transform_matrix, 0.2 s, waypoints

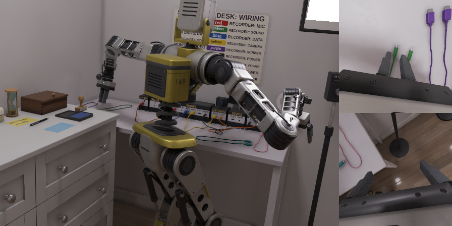R 385 -321 882, 46 8 -88, 17 -99 0, 110. L 36 734 812, -25 -6 -97, -22 98 0, 22. Base. Camera -958 -1160 1346, 60 76 -26, 79 -60 8
right matrix: 0.869 0.172 0.464 0.385 0.151 -0.985 0.083 -0.321 0.471 -0.002 -0.882 0.882; gripper: 0.110
left matrix: -0.943 -0.218 -0.251 0.036 -0.210 0.976 -0.058 0.734 0.257 -0.002 -0.966 0.812; gripper: 0.022
base: 0.000 0.000 0.000

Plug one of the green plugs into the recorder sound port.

right matrix: 0.869 0.172 0.464 0.385 0.151 -0.985 0.082 -0.321 0.471 -0.002 -0.882 0.882
left matrix: -0.944 -0.214 -0.252 0.033 -0.207 0.977 -0.054 0.737 0.258 0.001 -0.966 0.810
